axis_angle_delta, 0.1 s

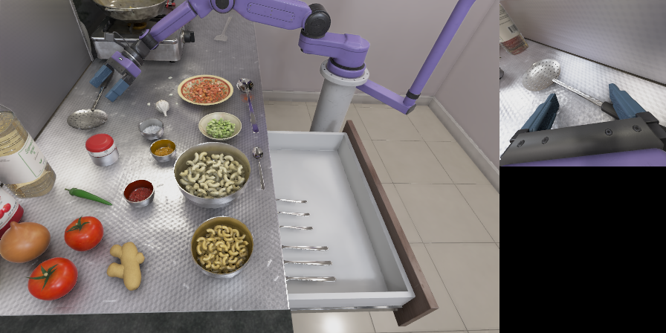R 682 -412 170, 87 8 -49, 9 -100 0, 94. Camera 847 453 669, -47 -49 -73, -76 64 6

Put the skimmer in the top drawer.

position: -3.4 1.3 -0.1; rotation: -0.01 0.21 0.98 1.2
